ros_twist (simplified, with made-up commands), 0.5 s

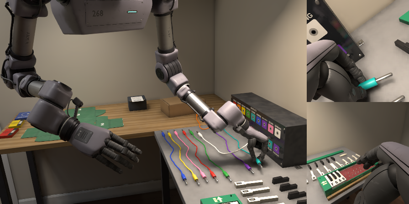R 257 -131 252, 10 66 -75, 97 8 21, 96, tips 15 -12 123, 26 105 124, 5 106 125, -16 106 122, -40 102 103. L 321 443 39, 9 -3 -100, -55 -83 -2, 5, tips 12 -33 125, 21 -54 126, 5 -53 125, -12 -43 56, -28 -40 51. Base. Camera 850 -471 596, -76 58 -29, 62 78 -6

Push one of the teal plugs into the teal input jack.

right_twist: {linear: {x: 0.000, y: 0.000, z: 0.000}, angular: {x: 0.00, y: 0.00, z: 0.00}}
right_gripper: {position: 0.096}
right_thumb: {thumb_x: 0.000, thumb_y: 0.000, thumb_z: 0.000}
right_index: {index_x: 0.000, index_y: 0.000, index_z: 0.000}
right_middle: {middle_x: 0.000, middle_y: 0.000, middle_z: 0.000}
right_ring: {ring_x: 0.000, ring_y: 0.000, ring_z: 0.000}
right_little: {little_x: 0.000, little_y: 0.000, little_z: 0.000}
left_twist: {linear: {x: -0.021, y: -0.018, z: 0.086}, angular: {x: -0.01, y: 0.01, z: 0.63}}
left_gripper: {position: 0.000}
left_thumb: {thumb_x: 0.000, thumb_y: 0.000, thumb_z: 0.000}
left_index: {index_x: 0.000, index_y: 0.000, index_z: 0.000}
left_middle: {middle_x: 0.000, middle_y: 0.000, middle_z: 0.000}
left_ring: {ring_x: 0.000, ring_y: 0.000, ring_z: 0.000}
left_little: {little_x: 0.000, little_y: 0.000, little_z: 0.000}
cmd_vel: {linear: {x: 0.000, y: 0.000}, angular: {z: 0.000}}
